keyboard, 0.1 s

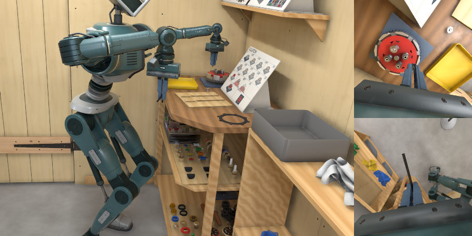R -27 362 1177, 0 100 0, -99 0 17, 4. L 253 413 2108, 0 100 -1, -86 -1 -51, 8. Base. Camera 1388, 3 35 94, 100 -7 0

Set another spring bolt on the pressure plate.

R> x3 L> d5 r2 w9 q10 x8
